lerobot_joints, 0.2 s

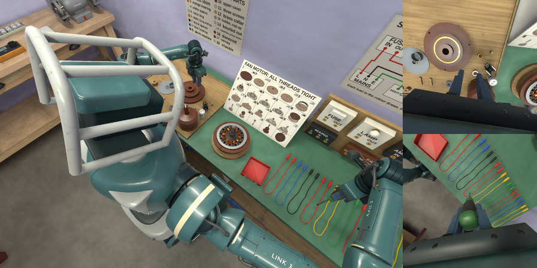R joints 118 83 -111 92 -86 97 -54, 401 -508 272, 0 0 -100, 89 -46 0, 29. L joints 77 44 -77 79 -100 92 27, 543 282 172, 0 1 -100, -11 -99 -1, 28. Torso joints 448. Base. Camera -10 -288 928, 36 37 -85, 67 -74 -3
{"right_j1.pos": 117.7, "right_j2.pos": 82.8, "right_j3.pos": -110.7, "right_j4.pos": 92.0, "right_j5.pos": -86.3, "right_j6.pos": 96.8, "right_j7.pos": -54.0, "right_grip.pos": 26, "left_j1.pos": 77.0, "left_j2.pos": 44.0, "left_j3.pos": -77.2, "left_j4.pos": 78.7, "left_j5.pos": -100.2, "left_j6.pos": 91.9, "left_j7.pos": 27.0, "left_grip.pos": 26, "t1.pos": 448.4, "forward.pos": 0.0, "left.pos": 0.0, "turn_left.pos": 0.0}

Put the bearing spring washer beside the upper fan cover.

{"right_j1.pos": 117.7, "right_j2.pos": 82.8, "right_j3.pos": -110.7, "right_j4.pos": 92.0, "right_j5.pos": -86.3, "right_j6.pos": 96.8, "right_j7.pos": -54.0, "right_grip.pos": 0, "left_j1.pos": 79.4, "left_j2.pos": 41.4, "left_j3.pos": -76.3, "left_j4.pos": 83.0, "left_j5.pos": -98.6, "left_j6.pos": 96.1, "left_j7.pos": 34.7, "left_grip.pos": 26, "t1.pos": 448.4, "forward.pos": 0.0, "left.pos": 0.0, "turn_left.pos": 0.0}
